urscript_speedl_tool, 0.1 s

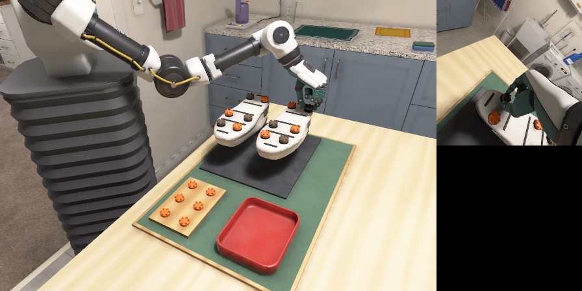R 250 428 831, 0 100 0, 93 0 -37, 9, tips 16 29 124, 16 63 126, 7 44 69, -10 40 61, -21 40 56. Base. Camera 1445, -2 56 83, 100 4 0

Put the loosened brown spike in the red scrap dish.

speedl(in_tool([0.004, -0.004, -0.001, -0.01, -0.04, -2.00]), a=5)
rq_move(255)
set_thumb([0.000, 0.000, 0.000])
set_index([0.000, 0.000, 0.000])
set_middle([0.000, 0.001, -0.012])
set_ring([0.001, -0.002, -0.025])
set_little([0.000, 0.000, 0.000])
set_base([0.000, 0.000, 0.00])
